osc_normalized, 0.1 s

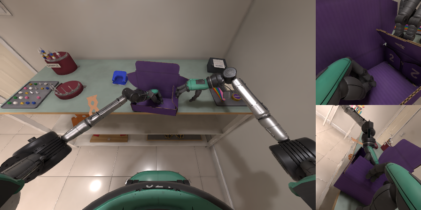R 510 -146 870, 4 32 -94, 13 94 33, 66, tips 15 6 124, 24 87 125, 6 87 125, -10 40 66, -21 39 60. L 535 -16 795, -9 -48 -87, -92 37 -11, 0, tips 15 -52 121, 24 -49 125, 5 -40 117, -10 -43 56, -22 -41 51. Base. Head 0 46. Camera 126 0 1302, 61 0 -79, 0 -100 0

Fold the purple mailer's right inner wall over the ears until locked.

[0.000, 0.000, 0.000, 0.000, 0.000, 0.000, -0.38, 0.000, 0.000, 0.000, 0.000, 0.000, 0.000, 0.000, 0.000, 0.000, 0.000, 0.000, 0.000, 0.000, 0.000, 0.000, 0.000, 0.000, 0.000, 0.000, 0.000, 0.000, 1.00, 0.000, 0.000, 0.000, 0.000, 0.000, 0.000, 0.000, 0.000, 0.000, 0.000, 0.000, 0.000, 0.000, 0.000, 0.000, 0.000, 0.000, 0.000, 0.000, 0.000]
